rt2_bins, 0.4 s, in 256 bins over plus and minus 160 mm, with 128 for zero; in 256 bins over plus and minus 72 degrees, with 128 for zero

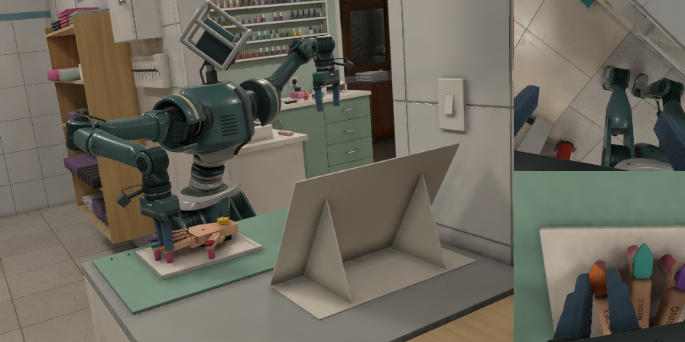R 308 -570 70, 1 0 -100, -97 23 -1, 15. L 306 282 278, 0 0 -100, 0 -100 0, 110. Base. Camera 1291 -1471 529, -59 78 -22, 81 58 -11

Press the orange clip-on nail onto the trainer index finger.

0 128 128 139 128 128 128 255 128 128 128 128 128 128 0 128 128 128
